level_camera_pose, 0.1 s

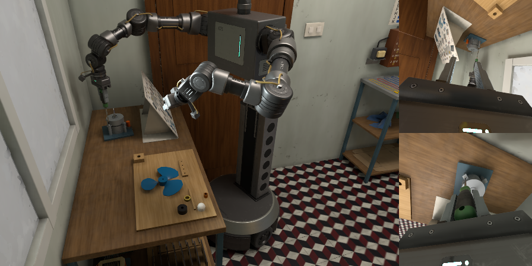R -502 612 1364, 0 100 0, -72 0 69, 33. L -126 515 1069, -45 62 64, -82 0 -57, 40. Base. Camera 842, -1 52 86, 100 2 0
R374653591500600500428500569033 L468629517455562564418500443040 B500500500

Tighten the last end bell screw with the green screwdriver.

R374653591500600500402500521020 L468629517455562565418500443040
